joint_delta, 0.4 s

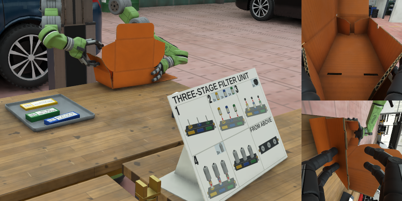R joints 24 -2 58 42 132 -154 -28, 499 -156 160, -1 91 -41, -1 41 91, 53, tips 19 -35 147, 18 34 146, -18 34 147, -18 -35 147. L joints 20 8 33 29 119 -131 24, 495 101 39, 1 -98 -21, -100 -1 0, 126, tips 19 88 137, 18 -84 140, -18 -83 139, -18 89 136. Torso joints 699. Base. Camera 2145 -1054 602, -76 56 -33, 58 81 3

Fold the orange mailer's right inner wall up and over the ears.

R446481441528510638409496t500503499i500495500m500494500r500505499 L498496501503498502498500t499495503i500505503m500503502r500494504 B500500500
